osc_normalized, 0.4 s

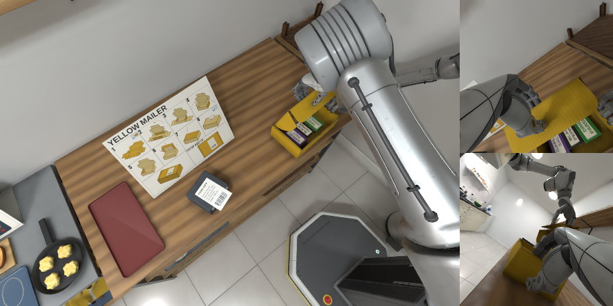R 558 -236 60, -1 71 -70, -2 70 71, 50, tips 13 19 134, 25 85 135, 7 85 135, -12 83 132. L 600 -80 212, -6 0 -100, -100 -7 6, 31, tips 15 -27 134, 25 -75 135, 7 -75 135, -11 -74 132. Base. Camera 311 450 916, 37 -22 -90, -59 -80 -5

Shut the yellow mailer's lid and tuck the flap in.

[0.000, 0.000, 0.000, 0.000, 0.000, 0.000, 0.34, 0.000, 0.000, 0.000, 0.000, -0.007, -0.002, 0.000, -0.008, 0.000, 0.000, 0.000, 0.000, -0.241, -0.016, -0.168, -0.002, -0.019, 0.002, 0.43, 0.000, 0.000, 0.000, 0.000, 0.000, 0.000, -0.009, 0.002, 0.000, 0.000, 0.000, 0.000, 0.000, 0.000, 0.000]
